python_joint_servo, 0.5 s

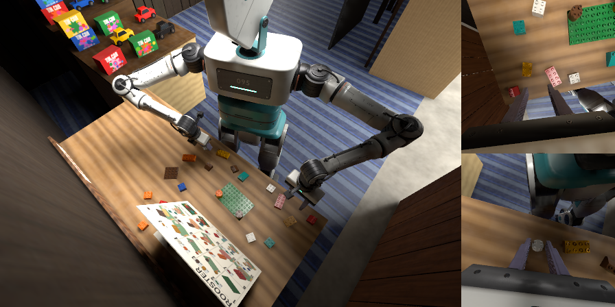R joints 70 56 -104 135 77 -75 -86, 201 -182 17, -29 8 -95, 25 97 0, 39. L joints 81 68 -93 120 81 -82 25, 379 300 83, 0 0 -100, -46 -89 0, 52. Torso joints 385. Base. Camera 749 195 938, -50 -22 -84, -34 94 -4
right.servo_j([1.221, 0.982, -1.817, 2.353, 1.352, -1.312, -1.502])
right.gripper.move(0.039)
left.servo_j([1.419, 1.191, -1.631, 2.091, 1.420, -1.426, 0.433])
left.gripper.move(0.052)
torso.move(0.385)
base.move(0.000, 0.000, 0.000)

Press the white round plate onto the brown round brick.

right.servo_j([1.242, 0.987, -1.795, 2.371, 1.386, -1.330, -1.480])
right.gripper.move(0.000)
